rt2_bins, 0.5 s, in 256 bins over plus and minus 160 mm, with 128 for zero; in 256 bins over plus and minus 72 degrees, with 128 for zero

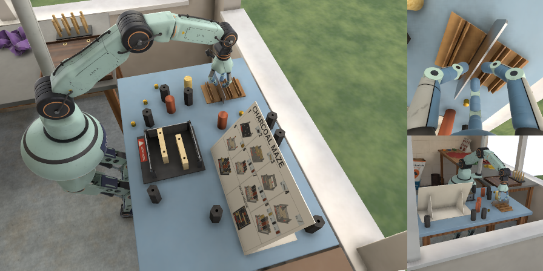R 619 95 65, -1 0 -100, 100 1 -1, 26, tips 0 -21 147, 18 10 146, -18 11 147. Base. Camera 321 -721 932, 14 53 -84, 97 -24 1

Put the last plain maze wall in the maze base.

0 128 128 117 128 128 128 237 128 136 128 123 125 128 134 124 128 128 128 128
